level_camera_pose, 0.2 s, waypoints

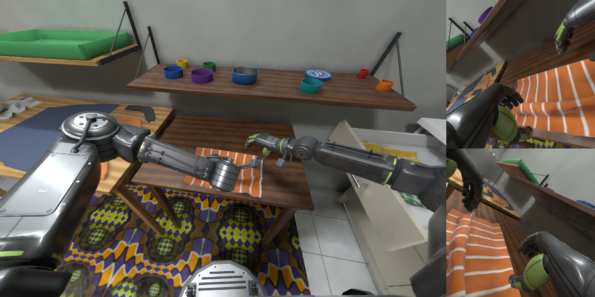R 135 479 455, -29 91 28, -66 -41 63, 52, tips 15 14 124, 21 80 126, 4 80 126, -13 80 122, -28 83 109. L -28 480 339, -5 99 14, 34 15 -93, 52, tips 15 -13 124, 21 -80 126, 4 -80 125, -12 -81 121, -28 -83 109. Base. Head -2 45. Camera 1337, 0 71 71, 100 0 0
R534620364471591528434459563052t500500500i500500500m500500500r500500500l500500500 L493620335495599514534515407052t500500500i500500500m500500500r500500500l500500500 B500500500 E500500

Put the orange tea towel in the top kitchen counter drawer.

R534620364470591528435459564052t500499500 B489450564
